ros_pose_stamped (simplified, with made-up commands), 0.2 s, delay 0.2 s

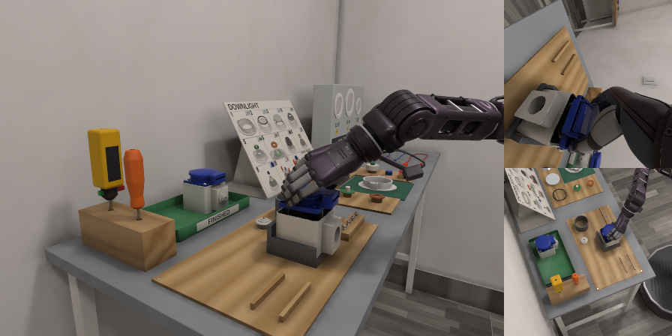R 513 -18 106, 66 -4 -75, 1 100 -4, 63, tips 14 3 105, 14 79 105, 3 78 106, -9 79 103, -23 73 92. Base. Camera 131 372 283, 80 -56 -23, -57 -82 0
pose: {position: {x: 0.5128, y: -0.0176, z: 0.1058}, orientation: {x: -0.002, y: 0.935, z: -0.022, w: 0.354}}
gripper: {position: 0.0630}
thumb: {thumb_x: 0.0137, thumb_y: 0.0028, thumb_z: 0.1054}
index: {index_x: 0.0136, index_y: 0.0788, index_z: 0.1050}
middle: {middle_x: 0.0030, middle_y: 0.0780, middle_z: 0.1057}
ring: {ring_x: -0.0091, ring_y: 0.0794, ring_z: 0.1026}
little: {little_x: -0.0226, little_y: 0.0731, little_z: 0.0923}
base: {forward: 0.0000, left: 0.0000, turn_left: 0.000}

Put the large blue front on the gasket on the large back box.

pose: {position: {x: 0.5127, y: -0.0175, z: 0.1015}, orientation: {x: 0.002, y: 0.935, z: -0.016, w: 0.355}}
gripper: {position: 0.0483}
thumb: {thumb_x: 0.0133, thumb_y: 0.0308, thumb_z: 0.1034}
index: {index_x: 0.0136, index_y: 0.0636, index_z: 0.1061}
middle: {middle_x: 0.0035, middle_y: 0.0688, middle_z: 0.1047}
ring: {ring_x: -0.0090, ring_y: 0.0760, ring_z: 0.1027}
little: {little_x: -0.0229, little_y: 0.0742, little_z: 0.0916}
base: {forward: 0.0000, left: -0.0001, turn_left: 0.000}
